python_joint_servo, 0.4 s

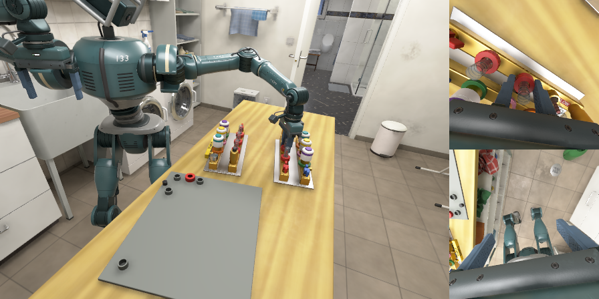R joints 122 28 -88 107 -58 97 -98, 347 -63 1152, 0 0 -100, 0 -100 0, 110. L joints 61 107 -77 82 -80 76 -111, 247 673 923, 0 0 -100, -100 -6 0, 32. Torso joints 386. Base. Camera 1007 332 1383, -84 11 -52, 9 99 6
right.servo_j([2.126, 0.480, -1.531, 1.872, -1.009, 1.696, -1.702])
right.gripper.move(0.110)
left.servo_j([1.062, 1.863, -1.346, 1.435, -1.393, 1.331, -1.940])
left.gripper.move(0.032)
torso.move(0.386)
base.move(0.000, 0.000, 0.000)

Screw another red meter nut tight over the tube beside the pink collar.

right.servo_j([2.126, 0.481, -1.531, 1.873, -1.009, 1.696, -1.702])
left.servo_j([1.094, 1.863, -1.364, 1.437, -1.404, 1.340, -2.721])
left.gripper.move(0.000)
